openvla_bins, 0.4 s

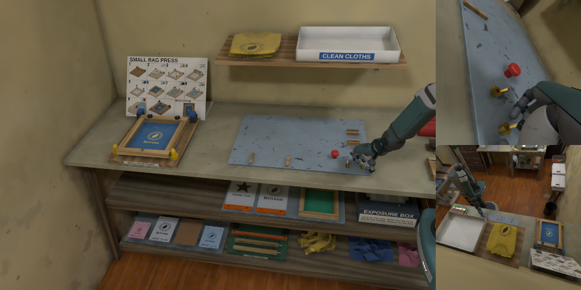R 566 86 1547, 19 75 63, -46 -50 73, 21, tips 16 22 106, 17 72 108, 6 44 74. Base. Camera 1004, -7 -82 -57

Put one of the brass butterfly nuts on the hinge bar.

128 130 129 128 128 128 56 128 128 128 128 128 128 128 128 128 128 128 128
